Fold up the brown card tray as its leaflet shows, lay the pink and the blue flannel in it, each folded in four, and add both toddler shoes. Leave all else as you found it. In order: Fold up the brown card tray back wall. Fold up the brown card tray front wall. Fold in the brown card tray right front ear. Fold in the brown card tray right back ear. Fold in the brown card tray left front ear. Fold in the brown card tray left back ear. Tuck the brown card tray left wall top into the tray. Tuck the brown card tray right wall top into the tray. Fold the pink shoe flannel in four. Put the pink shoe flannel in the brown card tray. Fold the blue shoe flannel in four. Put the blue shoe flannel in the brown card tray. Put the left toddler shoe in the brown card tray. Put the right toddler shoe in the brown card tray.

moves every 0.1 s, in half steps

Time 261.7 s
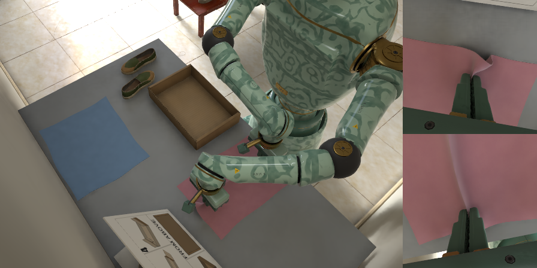C558 R552726365500600501438500578002e516661427 L510726332500600500438500579002e582660335

R502466501 L500464500
R500464503 L502464501
R502464501 L502464501498500499500
R501466498498500499500 L503466500
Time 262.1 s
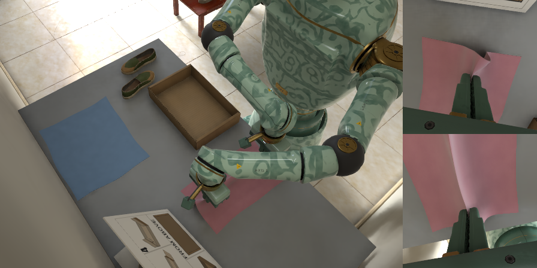C558 R553719365501600501438500578002e515657427 L510718332500600500438500579002e582656335

R505466494497500498500 L504466495497500498500
R506466492495500496500 L507466490495500496500
R509466492495500496500 L510468490495502496500
R509466492494500495500 L509466492495500496500
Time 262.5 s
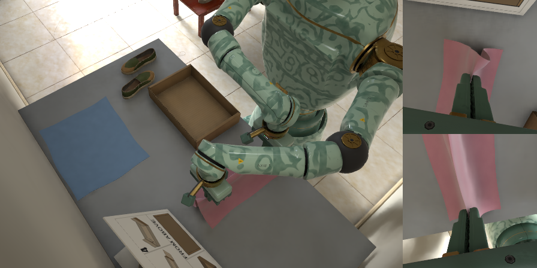C558 R554712364503600498438503578002e515653427 L511712331502600497439504579002e583652334

R510466490494500495500 L509466492494500495500
R509468489494500495500 L509466489494500495500
R511470486494500495500 L511470486494500495500
R515474481494500495500 L515474481494500495500
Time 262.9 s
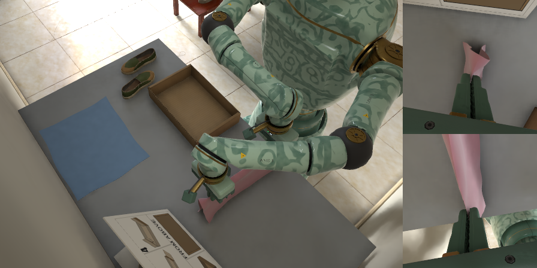C558 R555705361506600493438509578002e515650427 L513705328505600493439509579002e583648334

R519478479492500494500 L519478479493500492500
R520480477492500494500 L519480479492500494500
R516484482492500494500 L516484482492500494500
R513488487 L513488487494500495500
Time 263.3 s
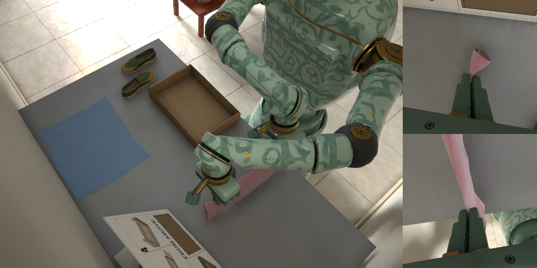C558 R559701356510599488439516578002e518649426 L516701323510599487439516578002e584645334

R508494493497500498500 L505492494
hold
R500500500
L502500501
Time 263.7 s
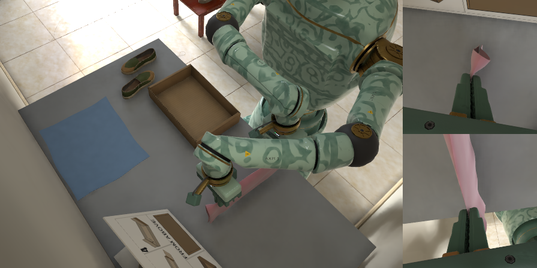C558 R560700355511598487439518577002e518650426 L517700322511598486439518578002e584645334

hold
hold
hold
hold
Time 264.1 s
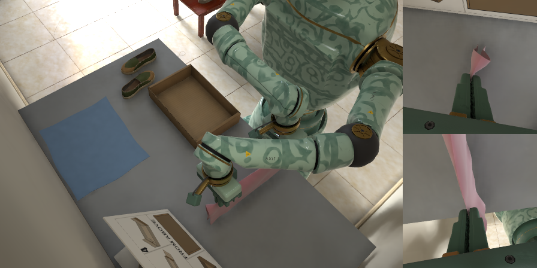C558 R560700355512598487439518577002e518650426 L517700322511598486439518578002e584645334

hold
hold
hold
hold
